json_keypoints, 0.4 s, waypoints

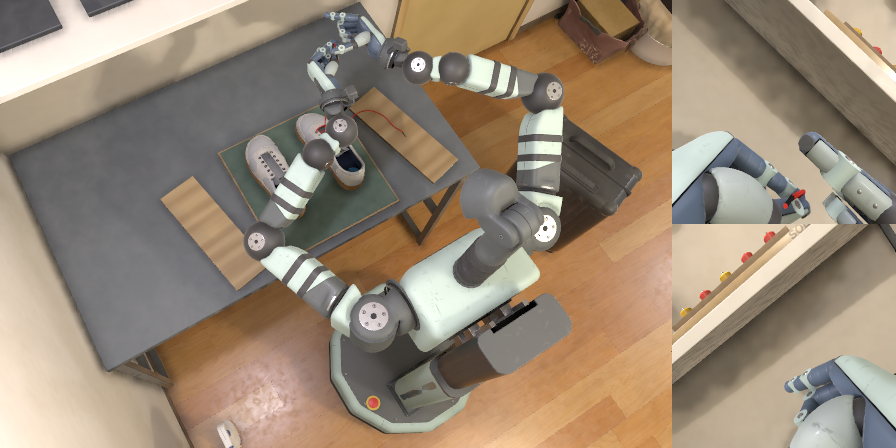R 628 -15 1247, 41 91 0, 91 -41 0, 59, tips 13 -10 103, 13 85 105, 6 36 62, -8 34 56. L 626 -20 1204, 57 -81 12, -82 -58 0, 0, tips 13 -34 105, 14 -42 105, 5 -37 56, -8 -35 50. Base. Camera -35 455 2260, 26 -23 -94, -52 -85 6
{"right": {"points": [578.5, -124.2, 1247.8, 592.2, 1.4, 1247.5, 663.7, -31.0, 1247.3], "thumb": [12.8, -10.3, 103.0], "index": [12.9, 85.4, 105.0], "middle": [5.6, 36.3, 62.4], "ring": [-8.3, 33.8, 55.6]}, "left": {"points": [557.8, 77.1, 1189.8, 618.2, -26.1, 1204.5, 634.5, -14.6, 1204.5], "thumb": [12.7, -34.3, 104.6], "index": [14.3, -41.7, 105.1], "middle": [5.1, -36.8, 55.6], "ring": [-8.3, -34.7, 49.9]}, "base": [0.0, 0.0, 0.000]}

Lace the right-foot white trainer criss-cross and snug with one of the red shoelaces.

{"right": {"points": [576.4, -127.6, 1247.9, 591.0, -2.5, 1247.5, 660.7, -34.0, 1247.3], "thumb": [12.8, -5.8, 103.5], "index": [12.9, 85.6, 104.3], "middle": [5.6, 36.6, 62.0], "ring": [-8.3, 33.8, 55.7]}, "left": {"points": [560.0, 80.6, 1187.8, 620.2, -22.7, 1202.4, 636.6, -11.2, 1202.5], "thumb": [13.6, -40.7, 102.5], "index": [15.0, -36.5, 103.5], "middle": [5.1, -36.7, 55.8], "ring": [-8.2, -34.2, 50.1]}, "base": [-0.1, 0.1, 0.000]}
